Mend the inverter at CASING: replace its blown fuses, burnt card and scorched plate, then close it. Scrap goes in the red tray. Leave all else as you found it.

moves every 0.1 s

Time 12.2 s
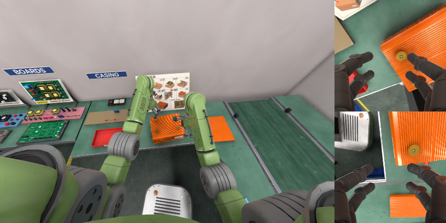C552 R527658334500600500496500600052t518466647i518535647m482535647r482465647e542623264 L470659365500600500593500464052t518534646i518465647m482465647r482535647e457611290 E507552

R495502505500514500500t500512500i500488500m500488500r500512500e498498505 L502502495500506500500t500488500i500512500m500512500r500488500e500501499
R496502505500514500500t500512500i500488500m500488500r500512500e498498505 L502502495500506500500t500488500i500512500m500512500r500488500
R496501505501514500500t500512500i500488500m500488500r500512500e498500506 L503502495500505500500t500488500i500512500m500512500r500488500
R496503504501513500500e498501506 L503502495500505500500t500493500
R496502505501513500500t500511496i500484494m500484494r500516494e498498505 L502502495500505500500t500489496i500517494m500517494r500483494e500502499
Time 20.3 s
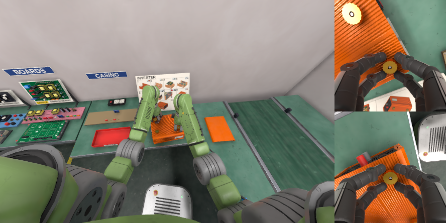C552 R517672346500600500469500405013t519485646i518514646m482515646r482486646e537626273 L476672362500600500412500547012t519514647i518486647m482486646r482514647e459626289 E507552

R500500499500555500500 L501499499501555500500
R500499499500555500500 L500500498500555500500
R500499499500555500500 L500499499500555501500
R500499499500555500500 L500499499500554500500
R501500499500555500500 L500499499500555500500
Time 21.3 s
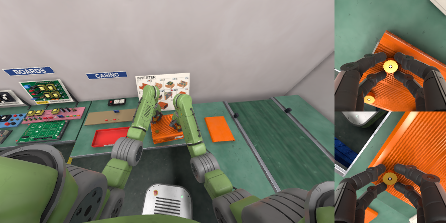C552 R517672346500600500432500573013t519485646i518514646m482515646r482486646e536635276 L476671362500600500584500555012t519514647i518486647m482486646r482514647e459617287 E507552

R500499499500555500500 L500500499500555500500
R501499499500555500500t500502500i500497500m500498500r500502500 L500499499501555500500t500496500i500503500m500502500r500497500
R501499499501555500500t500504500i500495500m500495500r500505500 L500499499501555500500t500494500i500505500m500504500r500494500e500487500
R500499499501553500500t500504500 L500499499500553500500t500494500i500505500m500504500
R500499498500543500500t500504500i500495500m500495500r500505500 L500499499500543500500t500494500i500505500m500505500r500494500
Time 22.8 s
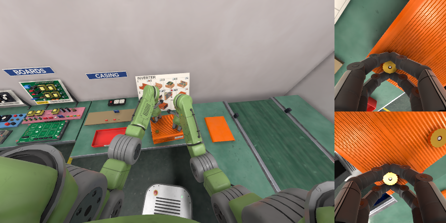C552 R517672346500600500548500588000t519493646i518506647m482506647r482494647e536637276 L476672363500600500578500438000t519504647i518493646m482493646r482504646e458611287 E507552

R500499499500462499500m500495498 L500499499500463500500
R500499499500451500500t500503499 L500499499500451500500
R500499499500447500500t500508496i500487494m500488494r500513494 L500499499500447500500t500487493i500518491m500517492r500483491
R500499499500446500500t500514493i500479489m500480489r500521489 L500499499500446500500t500485492i500520489m500519490r500481489
R500499499500446500500t500516492i500476486m500477487r500524486 L499499499500446500500t500484491i500522488m500521489r500479488
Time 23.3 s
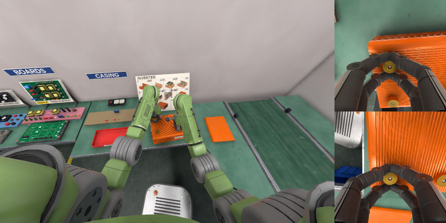C552 R517672346500600500463500593000t519494646i518505647m482505646r482494647e537634276 L476672362500600500598500520000t519504647i518493646m482493646r482504646e458615287 E507552

R500499499500446500500 L500499498500446500500t499483491i500523487m500522488r500478487
R500499499500446500500r500524487 L500499498500446500500
R500499498500446500500 L500499499500446500500
R500499498500446500500 L500499499500446500500
R500499499500446500500 L500499498500445501500
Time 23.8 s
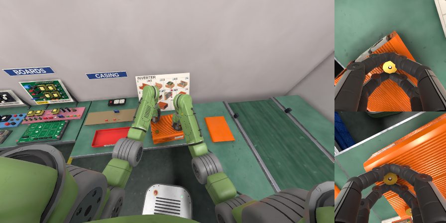C552 R517672346500600500402500517000t519495646i518505647m482505646r482494647e537630274 L476672362501600500535500594000t519504647i518494646m482494646r482504646e459620288 E507552

R500499499500446500500 L500499498500446500500
R500499499500446500500 L500499499500446500500
R500499499501446500500 L500499499500446500500e501504503
R500499499501446500500 L500500499500446500500
R500499499500446500500 L500500499500446500500t500486492i500521489m500520489r500480489
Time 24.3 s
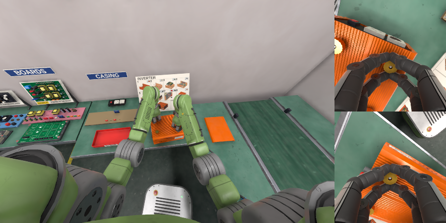C552 R517673346500600500433500425000t519495646i518505647m482505646r482494647e537626273 L476673362500600500438500578000t518504647i518494646m482493646r482504646e459625288 E507552

R500499499500446500500 L500499499500446500500
R500499499500446500500 L500499499500446500500
R500499499500446500500 L499499499500446500500t500484491i500523487m500522488r500478487
R500499499500446500500 L499499499500446500500
R500499499500446500500 L499499499500446499500
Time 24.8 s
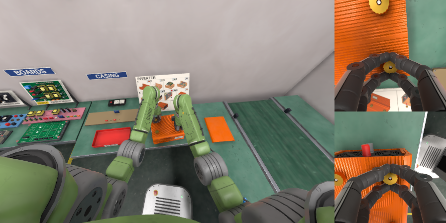C552 R517673346500600500529500404000t519495646i518505647m482505646r482494647e537622273 L476673362500600500401500488000t519504647i518493646m482493646r482504646e459629289 E507552

R500499499501446500500 L499499499500446499500
R500499499501446500500 L500499499500446500500
R500499499500446500500 L500499498500446500500
R500499499500446500500 L500499498500446500500
R500499499500446500500 L500500498500446500500
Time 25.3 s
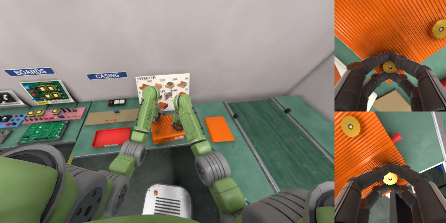C552 R517673346500600500597500474000t519495646i518505647m482505646r482494647e538617272 L476672362500600500458500409000t519504647i518493646m482493646r482504646e459634290 E507552

R500499499500448500500i500477487r500523487 L500499498500448500500
R500499499500454500500t500509495i500484491m500485492r500516491 L500499498500455500500t499491494i500516492m500515492r500486492
R500499499500464500500t500499499i500498497m500499498r500502497e500490500 L500500499500464500500t499502498i500503497m500503497r500499497
R500499499500477500500t500492501i500508500m500508501r500493500 L500500499500477500500t500509500i500493500m500493500r500509500
Rt500492501i500508500m500509501r500492500 L500499498500490500500t500509501i500492501m500493501r500510501
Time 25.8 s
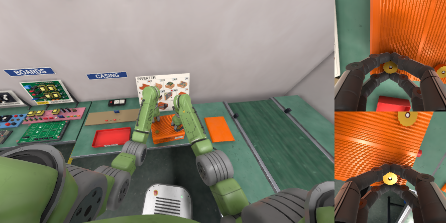C552 R517673346500600500588500547000t519492646i518507646m482506646r482492646e538613272 L476673363500600500531500405000t518508646i518493645m482492645r482506645e460636292 E507552

R500499499500507500500i500507501m500508501e500508501 L500499498500507500500t500507501r500509502
R500500498500522500500m500506500 L500499499500522500500
R500500499500538500500m500502500 L500499499500538500500
R500499499501549500500 L501498499500549500500
R500499499501554500500 L500499499500554500500
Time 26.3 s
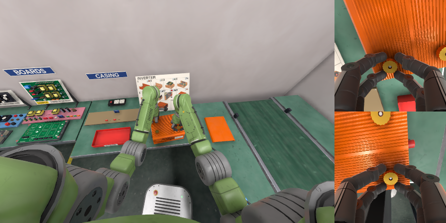C552 R517672346500600500600500498012t519486647i518514647m482515647r482486646e538617272 L476672362500600500481500402012t519514647i518486647m482486647r482514647e460634291 E507552

R500500499500555500500 L500499499500555500500
R500499499500555500500 L500500499500555500500
R501500499500555500500 L500499499500555500500
R500500499500555500500 L500499499500555500500
R500499499500555500500 L500499499500555500500
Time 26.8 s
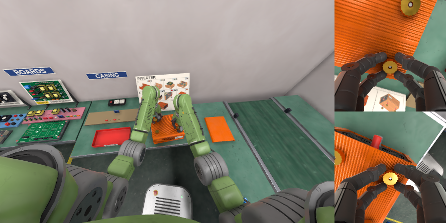C552 R517672346500600500549500413012t519486647i518514647m482515647r482485646e537622273 L476672363500600500406500466012t519515647i518486647m482486647r482515647e459631290 E507552

R500499499500555500500 L500499498500555500500
R501500499500555500500 L500499499500555500500
R500499499500555500500 L500500499500555500500
R500499499500555500500 L500499499501555500500
R500499499500555500500 L501499499501555500500
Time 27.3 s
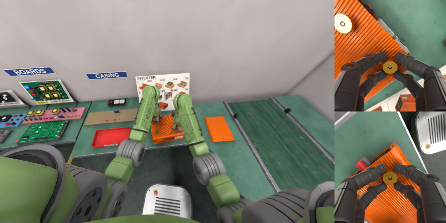C552 R517672346500600500450500413012t519486647i518514647m482514647r482485646e537627274 L476672362500600500423500564012t519515647i518486647m482486647r482515647e459627289 E507552

R500499499500555500500 L501499499500555500500
R501500498500555500500 L500499499500555500500
R501500499500555500500 L500499498500555500500
R500500499500555500500 L500499499501555500500
R500499499500555500500 L500499499501555500500
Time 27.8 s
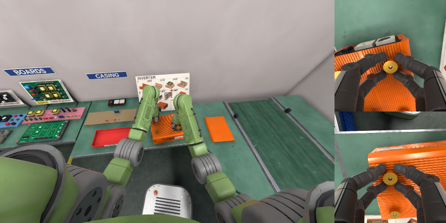C552 R517672346500600500400500499012t519486647i518514647m482514647r482485646e537632275 L476672363500600500516500599012t519515647i518486647m482486647r482515647e459623288 E507552

R500499499500555500500 L500500499500555501500
R500499499500555500500 L500499499500555500500
R500499499500555500500 L500499499500555500500
R500499499500555500500 L500499499500555500500
R500499499500555500500 L500499499500555500500
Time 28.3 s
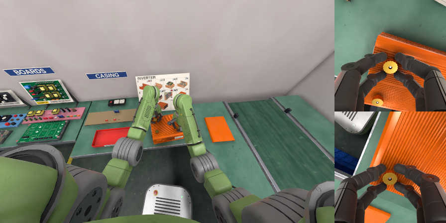C552 R517672346500600500449500586012t519486647i518514647m482514647r482485646e536636276 L476672363500600500593500536012t519515647i518486647m482486647r482515647e459618288 E507552

R501500498500554500500t500503500i500497500m500497500r500502500 L500499498501555500500t500497500i500503500m500503500r500497500
R501499499500555500500t500505500i500495500m500495500r500504500 L500499498500555500500t500495500i500505500m500505500r500494500
R500499499500553500500t500505500i500495500m500495500r500504500 L500499499500553500500t500495500i500505500m500505500
R500499499500543500500t500505500i500494500m500495500r500505500e500501501 L500499499500543500500t500495500i500505500m500505500r500494500e500484501
R500499498501530500500t500505500i500494500m500495500r500505500 L501499499500531500500t500495500i500505500m500506500r500494500
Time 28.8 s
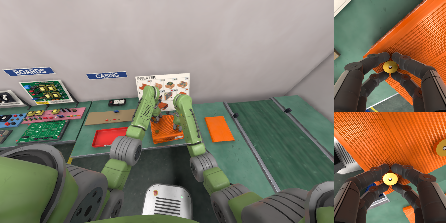C552 R517672346500600500541500591001t519492647i518509647m482510647r482490646e536637277 L476672362500600500583500444002t519509647i518491647m482491647r482509647e459613287 E507552

R500499498501516500500m500494500r500505500 L501499499500516500500t500498499i500504498m500504498r500496498
Rr500505500 Lt500494496i500511494m500511494r500489494
Rt500505498i500493497m500494497r500505498 Lt500490494i500517491m500516491r500483491
R500499499500500500500i500492497m500494497 L500499499i500514493m500515493r500486493
Lt500491496i500514493r500486493
R500499499t500505498i500492497m500494498r500505498
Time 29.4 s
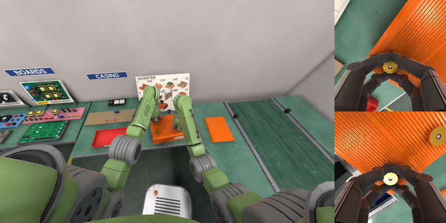C552 R517673346500600500554500584000t519494647i518506648m482506647r482493646e536638276 L476673362500600500574500433000t519506645i518495645m482494646r482505646e459612287 E507552

R500499499500493500500 L500499499500493500500m500515493
R500499499500482500500 L500499499500483500500
R500499499500468500500i500493497m500494497 L500499499500469500500
R501499499500455500500 L500499499501455500500
R500499499500448500500 L500499499501448500500t500490495i500515493m500516492r500485492
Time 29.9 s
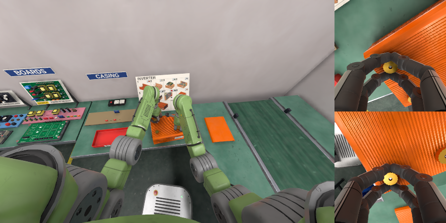C552 R517673346500600500511500599000t519495647i518507648m482505647r482493647e536637276 L476673363500600500596500471000t519506646i518495645m482494646r482505646e458614287 E507552

R500499499500446500500t500507496i500488494m500491495r500510495 L500499498500446500500t500488495i500517492m500518491r500483491
R500499499500446500500t500513493i500480489m500482491r500518491 L500499499500446500500t500487493i500519490m500520489r500481489
R500499499500447500500t499517491i500474485m500477487r500523487 L500499499500446500500t499486493i500520489m500521489r500480489
R500499499500446500500 L500499499500446500500
R500499498500446500500i500475486 L500499499500446500500r500480489
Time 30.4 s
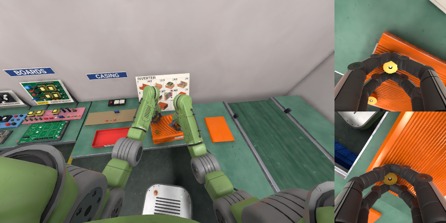C552 R517673346500600500421500562000t519496646i518506647m482504646r482493646e537634275 L476673362500600500575500567000t519506646i518496645m482494646r482505645e459619287 E507552

R500499499500446500500m500479488 L500499499500446500500t500486493m500521488
R500499499500446500500 L500499499500446500500
R500499499500446500500 L500499499500446500500
R500499499500446500500 L500499499500446500500
R500499499500446500500 L500499499500446500500
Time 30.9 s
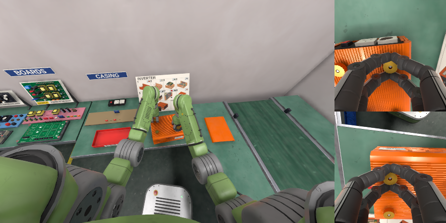C552 R517673346500600500406500466000t518496646i518506647m482504646r482493646e537630274 L476672362500600500483500598000t519506646i518496645m482494646r482505645e459624288 E507552

R500499499501446500500 L500499499500446500500
R500499499501446500500 L500499499500446500500e501504502
R500499499500446500500 L500499499500446500500
R500499499500446500500 L500499499500446500500
R500499499500446500500 L500499499500446500500
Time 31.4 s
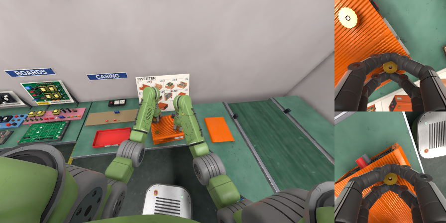C552 R517674346500600500480500402000t518496646i518506647m482504646r482493646e537626273 L476673363500600500407500537000t519506646i518496645m482494646r482505645e459629289 E507552

R500499499500446500500 L500499499500446500500
R500499499501446500500 L500499499500446500500
R500499499501446500500 L500499499500446500500
R500499499500446500500 L500499499500446500500
R500499499500446500500 L500499498500446500500
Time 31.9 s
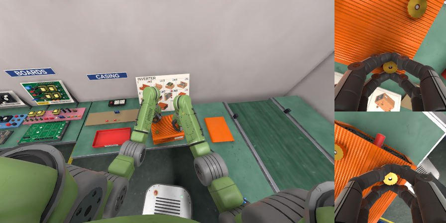C552 R517674346500600500573500432000t518496646i518506647m482504646r482493646e537622272 L476673363500600500420500440000t519506646i518496645m482494646r482505645e459633290 E507552

R500499499500446500500 L500499498500446500500
R500499499500446500500 L500499499500446500500
R500499498500446500500 L500499499500446500500
R500499499500452500500t500513493i500478488m500482490r500519490 L500499498500451500500t500488494i500517491m500518491r500483491
R500499499500460500500t500503497i500491495m500494496r500508496 L500499498501460500500t500497497i500505496m500507496r500494496
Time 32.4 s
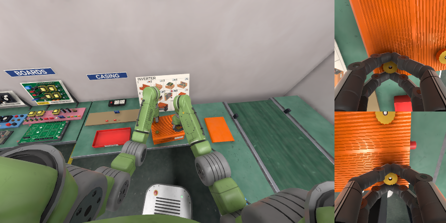C552 R517674346500600500597500523000t518496646i518506647m482504646r482493646e538617272 L476673362500600500507500400000t519506646i518496645m482494646r482505645e460636291 E507552

R500499499500472500500t500493500i500504499m500507500r500496500 L500499499501473500500t500505500i500494500m500495500r500506500
R500499499500484501500t500490500i500508499m500510500r500493500 L500500498500485500500t500508501i500490501m500492501r500509501
R500499499500500501500t500492501m500509501 L500499499500500500500
R500499499501516500500i500506501m500507502 L500499499500515500500i500493502m500495501r500506502
R500499499501532500500i500503501m500503501 L500499499500532500500r500503501
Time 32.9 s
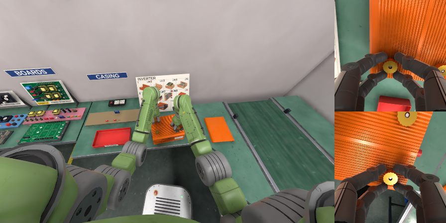C552 R517673346500600500592500539011t519486647i518513646m482514647r482487646e538617272 L476673362500600500523500403012t519514646i518486646m482487647r482513646e460637291 E507552

R500500499500546500500i500501500m500501500 L500499499500546500500i500499500r500501500
R501500499500553500500 L500499499500553500500
R501499499500555500500 L500499499500554500500
R500499498500555500500 L500500498500555500500
R500500498500555500500 L500499499500555500500
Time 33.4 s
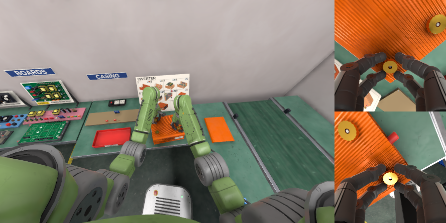C552 R517673346500600500585500447013t519486647i518514646m482515647r482486646e538621272 L476673362500600500434500425013t519515647i518486646m482486647r482514646e459634290 E507552

R500500499500555500500 L500499499500555500500
R500499499500555500500 L500499499500555500500
R500499499500555500500 L500499499500555500500
R500500499500555500500 L500499499500555500500
R500499499500555500500 L500500498500555500500
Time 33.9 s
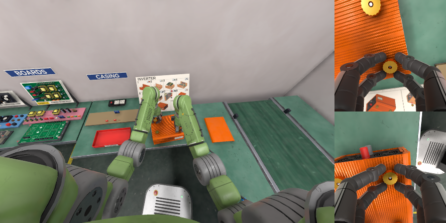C552 R517673346500600500497500400013t519486647i518514646m482515647r482486646e537626273 L476673362500600500402500520013t519515647i518486646m482486647r482514646e459630290 E507552

R500499499500555500500 L500499499501555500500
R500499499500555500500 L501499499501555500500
R500500499500555500500 L500499499500555500500
R501500499500555500500 L500499499500555500500
R500499499500555500500 L500499499500555500500
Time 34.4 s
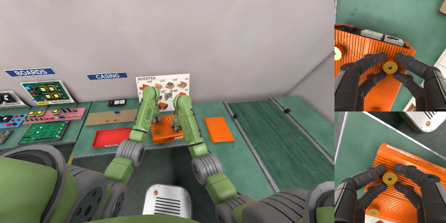C552 R517674346500600500413500451013t519486647i518514646m482515647r482486646e537631274 L476673363500600500467500594013t519515647i518486646m482486647r482514646e459627289 E507552

R500499499500555500500 L501499499500555500500
R500499499500554500500 L500499498501555500500
R501499499500555500500 L500499498501555500500
R501500499500555500500 L500499499500555500500
R500500499500555500500 L500500499500555500500
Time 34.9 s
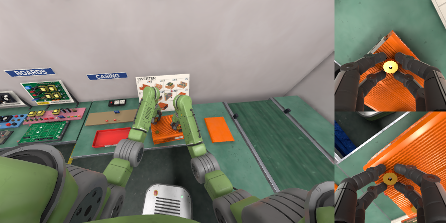C552 R517673346500600500414500551013t519486647i518514646m482515647r482486646e537635276 L476673362500600500565500576013t519515647i518486646m482486647r482514646e459622288 E507552

R500499499500555500500 L500499499501554500500
R500499499501555500500 L500499499501555500500
R500499499501555500500t500501500 L500499499500555500500t500499500m500501500
R500499498500555500500t500505500i500496500m500495500r500504500 L500500499500555500500t500495500i500504500m500505500r500496500
R500499499500554500500t500505500 L501499499500555500500
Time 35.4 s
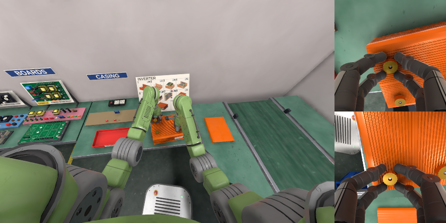C552 R517673346500600500500500600010t519487647i518514646m482514647r482487646e536638277 L476673363500600500599500483011t519513647i518486646m482487647r482514646e459618287 E507552

R501499499500547500500t500505500i500496500m500495500r500504500 L500499499500548500500t500495500i500504500m500505500r500495500
R501499498500536501500t500505500i500496500m500495500r500504500 L500499499500536500500t500495500i500505500m500506500r500495500
R500500498500522500500t500505500i500496500m500495500r500504500 L500499498500521500500t500495500m500506500r500495500
R500500499500509500500i500496500m500495500r500504500 L500499498501509500500i500505500r500495500
R500499499i500495500r500504500 Li500502499r500498499
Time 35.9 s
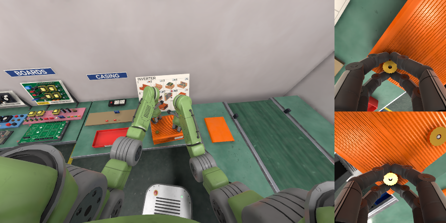C552 R517674346500600500554500584000t519494647i518509647m482507647r482492647e536639277 L476673362500600500574500433000t519506647i518492647m482494648r482507647e458616287 E507552

Rt500505498i500494498m500494497r500505498 Lt499493497i500509496m500510495r500491496e500483502
Rt500509496i500489495m500488494r500511495 Lt499491496i500512495m500513494r500488495
hold
Ri500489495m500488495r500511495 L500499499r500489495
R500499499501493500500t500510495i500487494m500486494r500513494 L500499499500493500500t500491496i500513494m500515493r500487494
R500499499501482500500t500511494i500485492m500484492r500515492 L500499499500482500500t500489494i500515492m500517491r500485492
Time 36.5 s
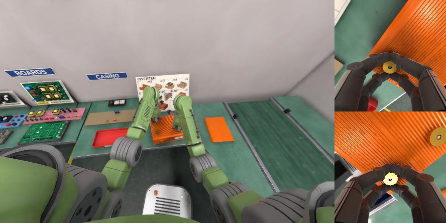C552 R517674346500600500550500586000t519496647i518507647m482505647r482494646e536639277 L476673362500600500576500435000t518505647i518494646m482494647r482506646e458616287 E507552

R500499499500468500500t500512494i500484492m500483492r500516492 L500499499500468500500t500488494i500516492m500518491r500484492
R500499499500455500500 L500499499500455500500
R500499499500448500500t500513494i500483491m500483491r500518491 L500499499500448500500t500488494i500517492m500519490r500483491
R500499499500446500500t500514493i500480490m500481489r500520490 L500499499500446500500t500486493i500519490m500521489r500481490
R500499499500446500500t500515492i500478488m500479488r500522488 L500499499500446500500t500485492i500521489m500523487r500479488
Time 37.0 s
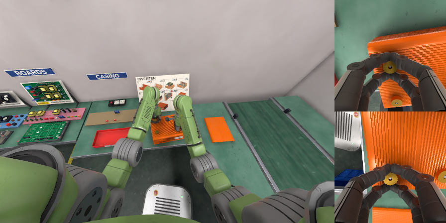C552 R517674346500600500471500596000t519497646i518507647m482504646r482494646e536637276 L476673362500600500599500512000t519505647i518494646m482495647r482505646e459620287 E507552

R500499499500446500500t500516491i500477487m500478487r500523487 L500499499500446500500t500484491i500522488m500524486r500478488
R500499499500446500500 L500499499500446500500
R500499499500446500500 L500499499500446500500
R500499499500446500500 L500499499500446500500
R500499499500446500500 L500499499500446500500
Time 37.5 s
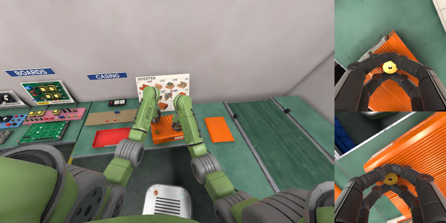C552 R517674346500600500403500526000t519497646i518507646m482504646r482494646e537633275 L476673362500600500542500591000t519505646i518494646m482495647r482505646e459624288 E507552

R500499498501446500500 L500499499500446500500
R500499499501446500500 L500499499500446500500
R500499499500446500500 L500499498500446500500
R500499499500446500500 L500499499500446500500
R500499499500446500500 L500499499500446500500
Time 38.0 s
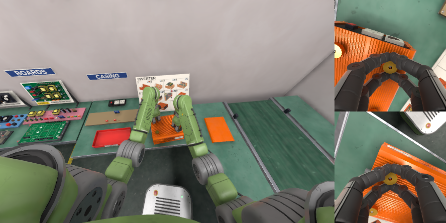C552 R517674346500600500427500431000t519497646i518507646m482504646r482494646e537629274 L476673362500600500445500584000t519505646i518494646m482495647r482505646e459629289 E507552

R500499499500446500500 L500499499500446500500
R500499499500446500500 L500499499500446500500
R500499499501446500500 L500499499500446500500
R500499499501446500500 L500499499500446500500
R500499499500446500500 L500499499500445500500
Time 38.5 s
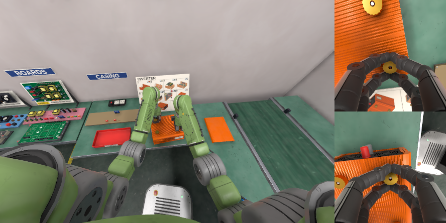C552 R517673346500600500521500402000t519497646i518507646m482504646r482494646e537625273 L476673362500600500400500497000t519505646i518494646m482495647r482505646e459633290 E507552

R500499499500446500500 L500499499500446500500
R500499499500446500500 L500499499500446500500
R500499499501446500500 L500499499500446500500
R500499499501446500500e500497499 L500499499500446500500e500500501
R500499499500446500500 L500499498500446500500
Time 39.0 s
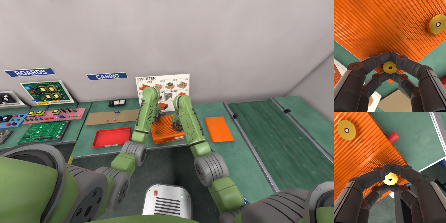C552 R517674346500600500594500466000t519497646i518507646m482504646r482494646e537622272 L476674363500600500450500413000t519505646i518494646m482495647r482505646e460636291 E507552

R500499499500446500500 L500499498500446500500
R500499499500451500500t500512493i500480489m500481489r500519489 L500499499500451500500t499487493i500518490m500521489r500482490
R500499499500460500500t500502497i500492495m500493495r500508495 L500499499501460500500t499497497i500507496m500508495r500493496
R500499499500472500500t500492499i500504499m500506499r500496499 L500499499501472500500t500507500i500495500m500495499r500505500
R500499499500484500500t499490501i500507501m500510501r500492501 L500499498500485500500t500509501i500491501m500491500r500509501
